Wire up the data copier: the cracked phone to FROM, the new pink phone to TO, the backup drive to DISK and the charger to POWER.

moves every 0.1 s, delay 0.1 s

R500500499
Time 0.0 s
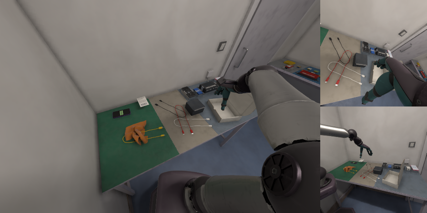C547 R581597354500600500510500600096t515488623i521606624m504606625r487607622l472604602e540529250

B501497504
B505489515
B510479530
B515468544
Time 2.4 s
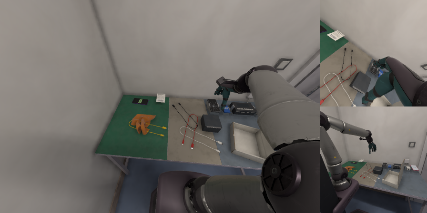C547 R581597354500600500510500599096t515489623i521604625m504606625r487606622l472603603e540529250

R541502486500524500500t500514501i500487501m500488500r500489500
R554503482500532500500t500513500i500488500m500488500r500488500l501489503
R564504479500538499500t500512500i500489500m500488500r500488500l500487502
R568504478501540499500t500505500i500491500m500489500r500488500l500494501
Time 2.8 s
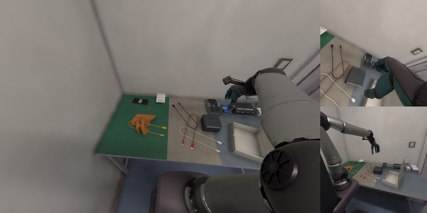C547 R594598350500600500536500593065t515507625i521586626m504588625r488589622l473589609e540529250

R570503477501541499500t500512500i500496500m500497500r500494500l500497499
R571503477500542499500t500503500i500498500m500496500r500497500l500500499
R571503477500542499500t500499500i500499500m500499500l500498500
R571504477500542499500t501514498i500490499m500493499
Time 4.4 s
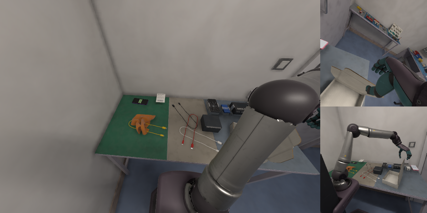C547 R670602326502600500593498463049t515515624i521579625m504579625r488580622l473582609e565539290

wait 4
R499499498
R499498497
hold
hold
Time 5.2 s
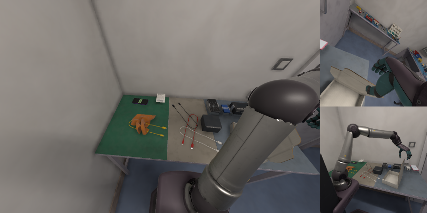C547 R670602325502600500593498463049t515515624i521579625m504579625r488580622l473582609e565539291

hold
hold
R499509499500500501500t500502500i500499500m500499500r500495500l500495500
R499518500500500502500t500507500i500497500m500498500r500493500l500494500
R499527500t500511500i500490500m500489500r500490500l500492500
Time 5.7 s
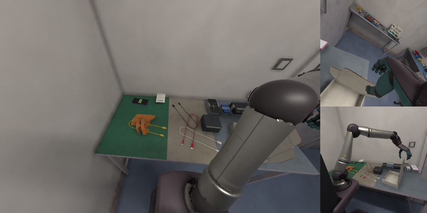C547 R670603325501600499593499463048t515516624i521579625m504579625r488578622l473579610e565539291

R499530500t500512500i500488500m500488500r500488500l500490500
R499532499t500511500i500488500m500488500r500490500l500489500
R499533499501500500500t500502500i500499500m500499500r500496500l500494500
R499533498t501509498i500495499m500497499r500497500l500496500
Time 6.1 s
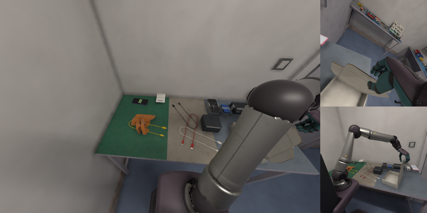C547 R670613326500600499593500463022t515529625i521566625m504566626r488565622l472567610e567541293

R499532498t500501500i500498500
R499531498t500507498i500494499m500496499
R499526499t499498501i500498501m500497501
R499518499t500503499i500499499m500499500
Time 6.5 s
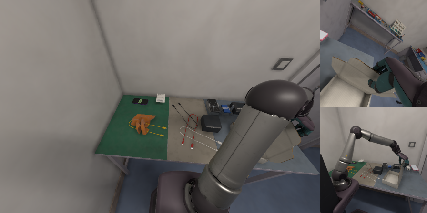C547 R670624325500600500593500463014t515534623i521562625m504564625r488563622l472565610e568542295

Rt500496501i500501500m500501500
Rt500498501m500499500
Rt500502501i500498501m500496501r500494500l500494500
Rm500496500
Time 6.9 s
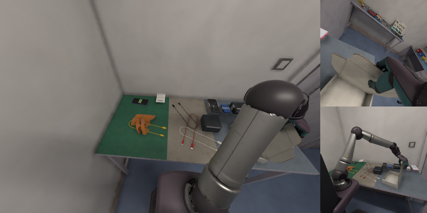C547 R670627325500600500593500463017t515531624i521563625m504563625r488563622l472565610e568543297

Rt500506500i500496500m500495500r500494500l500494500
Rt500505500i500494500m500494500r500494500l500494500
Rt500505500m500495500r500494500l500494500
Rt500505500i500495500m500494500
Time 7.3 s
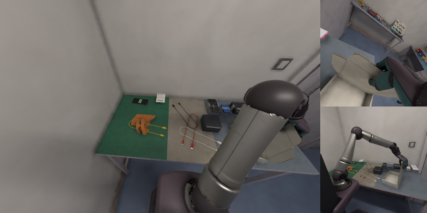C547 R670627325500600500593500463004t515538625i521557626m504556626r487555622l472556610e568543297

Rt500501500i500494500m500495500r500499499
Rt500505498i500497499m500499499r500497499l501497499
Rt501512495i500495497m500498498
Rt502519492i499494496m500497497r501497499
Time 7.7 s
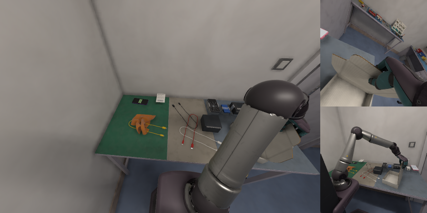C547 R670627325500600500593500463000t515538625i521553626m504553626r487552622l472552609e568543297

Ri499493497r501497499
Ri499492497m501496498
R500499499t501515494i499490496
R500493499
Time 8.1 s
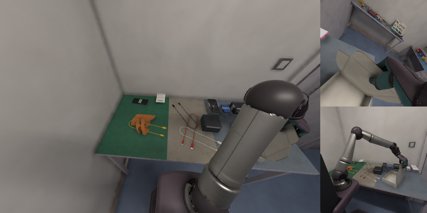C547 R670627325500600500593500463000t516541624i521555625m504553625r488551622l473551609e568543297

R500482499m500496498
R499469499
R499459499
R498453499
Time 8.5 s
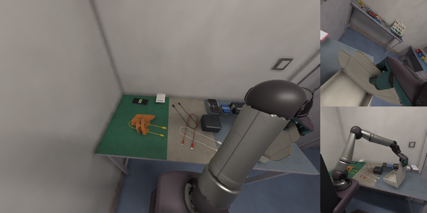C547 R670621325500600500593500463000t516541624i520554625m504553625r488550622l473551609e568543295

R498451500
R493451501
R486453503500499500500
R472459506500495500500
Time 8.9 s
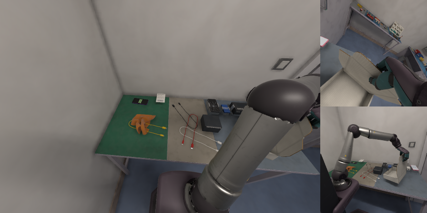C547 R669606326500600500593500463000t516541624i520554625m504553625r488550621l473551609e565540292

R457468511500490500500
R444478514500487500500
R435488518500485500500
R431494519500485501500
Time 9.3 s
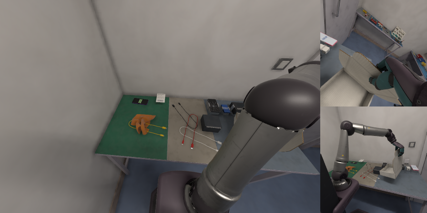C547 R655596330501600500596500473000t516541624i520554625m504553625r488550621l473551609e557535285

R429498519500484501500
R428498519500485501500
R428499519500485500500
R429499519500485500500
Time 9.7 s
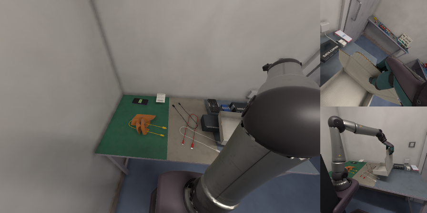C547 R633595336500600500599500489000t516541624i520554625m504553625r488550621l473551609e547530273

R429499519500485500500
R429499519500484501500
R429498518500484501500t500515494i500490496
R429498518500485501500
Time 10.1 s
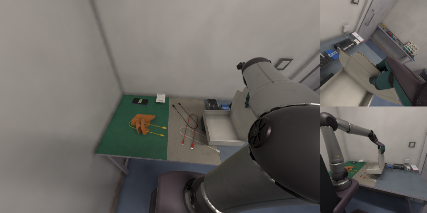C547 R610595343501600500600499507000t516541624i520554625m504553625r488550621l473551609e543529261

R428499517500485501500
R428499516500485501500
R428499514500484501500
R428499512500484500500
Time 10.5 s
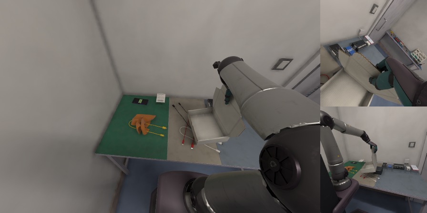C547 R587595349500600500597500523000t516540624i521554625m504553625r488550621l473551609e542528254

R427499510500484500500
R427499508500484500500
R427499506500484501500
R427500505500483501500
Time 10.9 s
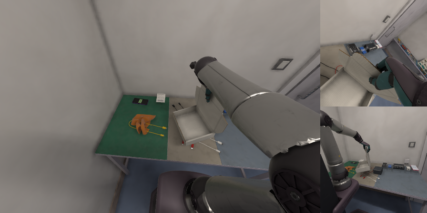C547 R563595352501600500591499540000t516540624i521554625m504553625r488550621l473551609e543529251

R427500503499482501500
R427500501500481501500
R427499499500481501500
R427499497500481500500
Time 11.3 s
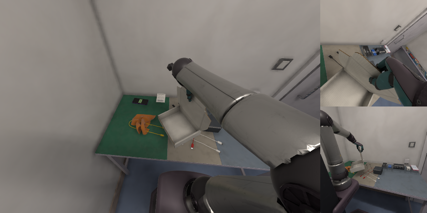C547 R537595354500600500580500560000t516540624i521554625m504553625r488550621l473551609e544528251

R427500495500481500500
R427500494500481500500
R427500492500481501500
R427500490500481501500
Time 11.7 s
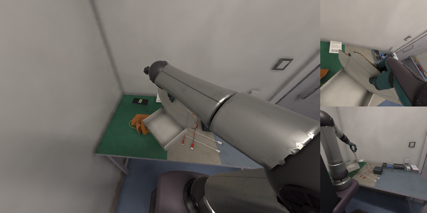C547 R516595353501600500568499574000t516540624i521554625m504553625r488550621l473551609e543528254

R427500490500481501500
R428500489500481501500
R428500490500481501500
R428500489500481501500
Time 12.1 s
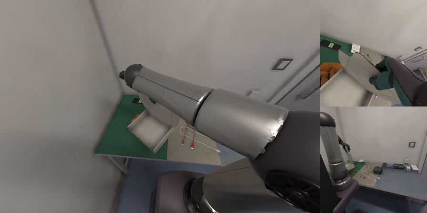C547 R489595349500600500549500587000t516540624i521554625m504553625r488550621l473551609e540529261

R428500489500481501500
R428500489500481501500
R428500489500481500500t499515494r499500500
R429503490500481500500
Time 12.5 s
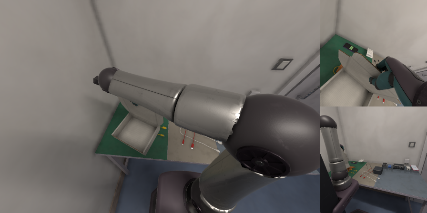C547 R469595347500600500531500595000t516540624i521554625m504553625r488550621l473551609e535529267

R432508490500480501500
R442517491500483501500
R457528493500488501500
R473537495
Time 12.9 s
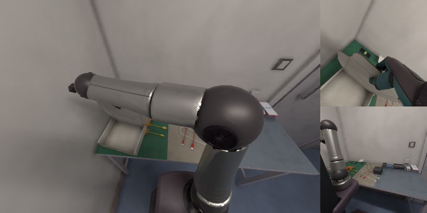C547 R447599344500600500512500599000t515540624i520554625m504553625r487551622l473551609e527532276

R487543497
R495545498
R499545498
R501540498e491507512
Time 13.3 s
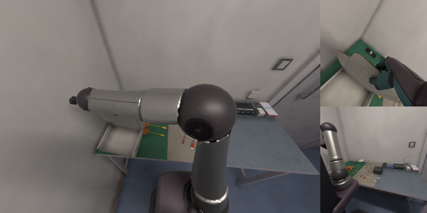C547 R442613343500600500508500600000t515540624i520554625m504553625r487551622l473551609e521535280

R501533499
R502525499
R501522499
R501517499
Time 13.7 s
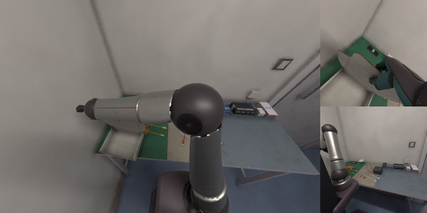C547 R442623343500600500508500600000t515540624i520554625m504553625r487551622l473551609e519537283

R501511499
hold
hold
hold
